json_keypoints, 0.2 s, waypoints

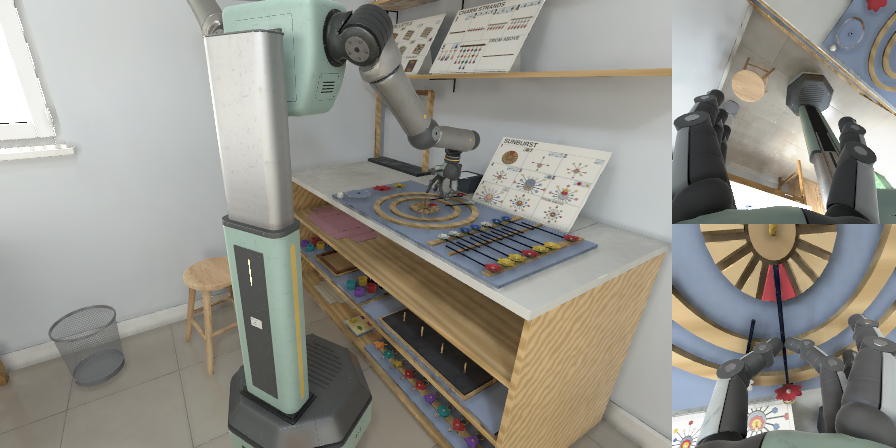R 620 -327 852, 5 10 -99, 49 87 11, 0, tips 0 -10 145, 23 78 145, 0 8 146, -23 80 145. L 411 330 1315, 0 0 -100, 0 -100 0, 126, tips 0 76 145, 23 -74 147, 0 -74 147, -23 -74 147. Base. Camera -792 -690 1308, 78 50 -38, 53 -85 -2
{"right": {"points": [613.9, -339.1, 971.6, 614.8, -335.8, 851.2, 624.6, -318.2, 853.5], "thumb": [0.0, -10.3, 144.6], "index": [23.0, 77.7, 144.7], "middle": [0.0, 7.7, 146.4], "ring": [-23.0, 79.8, 144.6]}, "left": {"points": [411.3, 329.9, 1435.3, 411.2, 256.9, 1315.2, 411.1, 403.0, 1315.3], "thumb": [0.0, 75.7, 144.9], "index": [23.0, -74.0, 146.6], "middle": [0.0, -74.0, 146.6], "ring": [-23.0, -74.0, 146.6]}, "base": [0.0, 0.0, 0.000]}

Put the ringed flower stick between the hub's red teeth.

{"right": {"points": [613.2, -339.1, 962.5, 614.1, -335.7, 842.2, 623.8, -318.3, 844.4], "thumb": [0.0, -4.7, 142.7], "index": [23.0, 77.8, 144.7], "middle": [0.0, -1.8, 142.5], "ring": [-23.0, 79.4, 144.8]}, "left": {"points": [411.3, 330.2, 1435.1, 411.3, 257.2, 1315.1, 411.2, 403.3, 1315.2]}, "base": [-0.1, 0.2, 0.000]}
